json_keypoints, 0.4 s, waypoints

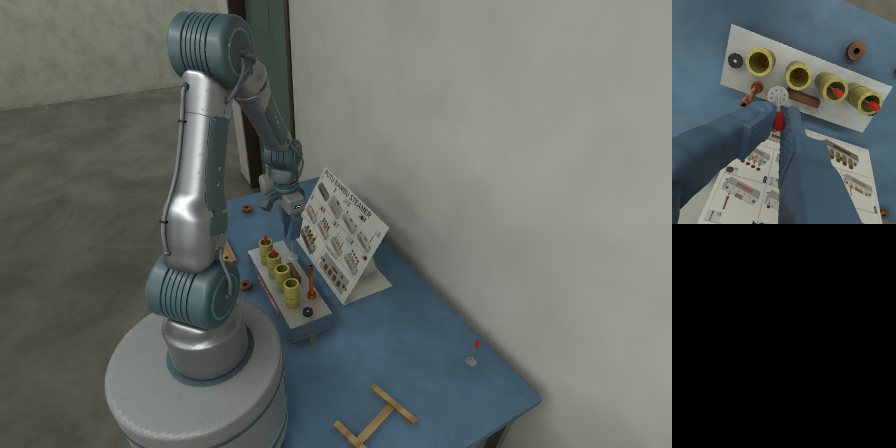R 330 279 293, 1 -1 -100, -4 100 -1, 10. Base. Camera -7 -583 1009, 39 70 -60, 88 -48 1
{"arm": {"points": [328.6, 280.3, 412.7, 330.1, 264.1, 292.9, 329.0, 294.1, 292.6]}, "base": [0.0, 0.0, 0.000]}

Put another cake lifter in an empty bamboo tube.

{"arm": {"points": [299.9, 304.4, 379.7, 300.3, 294.1, 259.7, 299.6, 314.1, 259.6]}}
